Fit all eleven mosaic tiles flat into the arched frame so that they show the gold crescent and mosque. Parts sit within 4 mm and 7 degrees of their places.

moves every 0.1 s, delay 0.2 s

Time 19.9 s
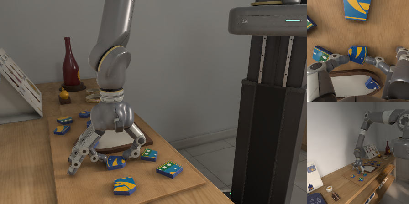C518 R469590403498600499404498473041t500465658i530610668m500530660r470610668e497433440

R500497500
R500493500
R500486500t500505498i500498501m500493497r500498501
R501481501500499500500t500506498i500496503m500492497r500496503
R499480503500496500500i500494504m500491497r500494504
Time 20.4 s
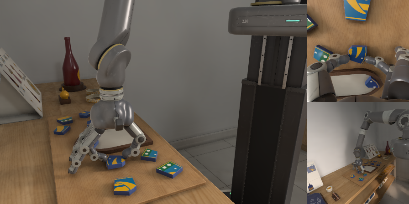C518 R469588403498600499404498473041t500466658i530610668m500530661r470609668e498430441

R497482505500490500500t500507498i500493504m500490496r500493504
R495489509500481500500m500489496r500493504
R493496514500472499500i500495502r500493503
R490499517500465499500i500495502r500494503
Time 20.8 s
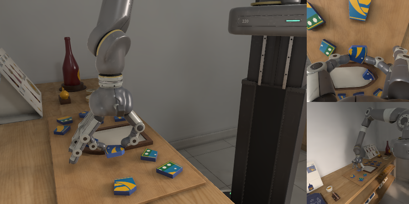C518 R469580404497600499408497461040t500466658i530603673m500530661r470603672e499425447

R488499519500462500500i500495502r500495502e496509533
R489500520500460500500
R489500520500460500500e498511532
R489500519500461500500i500498501r500499501e499512531
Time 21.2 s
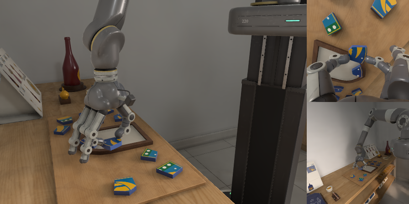C518 R464579412499600498442498419040t500466658i530597675m500530661r470596675e498429460

R489500519500461500500e500511527
R490502517500465500500
R491503514500471500500
R495507510500480500500
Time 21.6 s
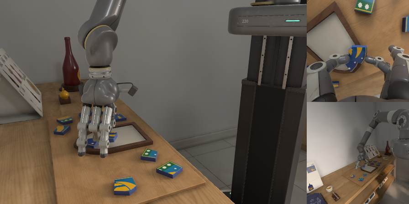C518 R460579421500600498499498400040t500466658i530595676m500530661r470595676e498434472

R497510505500489500500
R498509502500495501500
R500507500
R501504500
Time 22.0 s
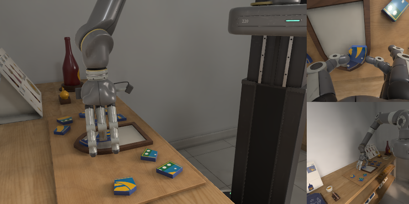C518 R457583425501600498526497403040t500466658i530595676m500530661r470595676e497438475

hold
hold
hold
hold
R500499500500499501500
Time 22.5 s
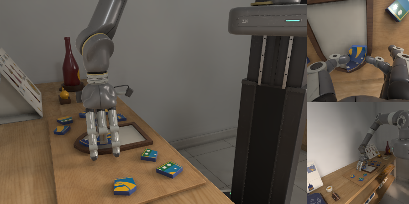C518 R457584425500600497526497404040t500466658i530595676m500530661r470595676e497438474

R500500500499499503500
R501500499499500503500
R501500499499500503500
R501500499499500503500
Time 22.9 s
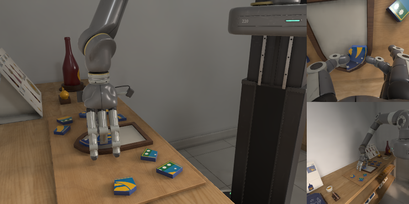C518 R457584425498600497527497404040t500466658i530595676m500530661r470595676e497437474

R501501499499500503500
R500503500
R500505500
R500505499
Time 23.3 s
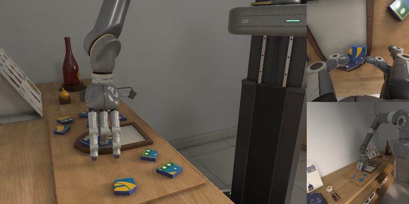C518 R458585424493600495527497404040t500466658i530595676m500530661r470595676e497436473

R499505499
R499504498
R499503498
hold
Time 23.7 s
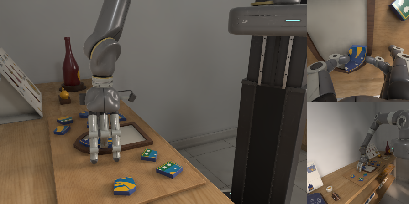C518 R457587424493600495527497404040t500466658i530595676m500530661r470595676e497437472

hold
R500500500
hold
hold
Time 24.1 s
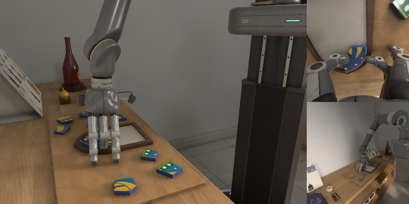C518 R457588424493600495527497404040t500466658i530595676m500530661r470595676e496438472

Rt500503499m500494498
Rt500499500m500499500
Rt500498500m500502500
Rt500497500m500503500
Rt500497500m500504500
Rt500499500i500513493r500513493
Ri500520489m500502499r500517491
